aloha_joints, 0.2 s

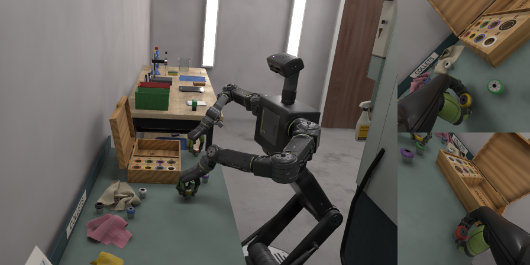R joints 74 87 -92 139 -132 52 -129, 363 -274 29, 0 0 -100, 97 25 0, 22, tips 15 24 124, 23 64 125, 6 59 125, -10 40 62, -21 39 56. L joints 84 47 -96 108 -126 56 -127, 521 139 28, 1 0 -100, -94 34 -1, 23, tips 15 -24 124, 24 -63 125, 6 -61 124, -9 -40 61, -21 -39 55. Torso joints 395. Base. Camera 914 1401 792, -30 -89 -35, -95 29 7
[1.474, 0.812, -1.678, 1.882, -2.206, 0.972, -2.216, 0.24, 0.015, -0.024, 0.124, 0.024, -0.063, 0.125, 0.006, -0.061, 0.124, -0.009, -0.040, 0.061, -0.021, -0.039, 0.055, 1.300, 1.510, -1.598, 2.422, -2.304, 0.916, -2.254, 0.23, 0.015, 0.024, 0.124, 0.023, 0.064, 0.125, 0.006, 0.059, 0.125, -0.010, 0.040, 0.062, -0.021, 0.039, 0.056, 0.395, 0.000, 0.000, 0.000]

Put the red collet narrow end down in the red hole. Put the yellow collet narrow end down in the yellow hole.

[1.475, 0.812, -1.677, 1.882, -2.205, 0.972, -2.216, 0.08, 0.016, -0.035, 0.122, 0.023, -0.057, 0.123, 0.006, -0.057, 0.123, -0.009, -0.040, 0.059, -0.021, -0.039, 0.053, 1.300, 1.510, -1.597, 2.422, -2.304, 0.917, -2.254, 0.07, 0.016, 0.036, 0.122, 0.022, 0.056, 0.123, 0.006, 0.054, 0.123, -0.010, 0.040, 0.059, -0.020, 0.040, 0.055, 0.395, 0.000, 0.000, 0.000]
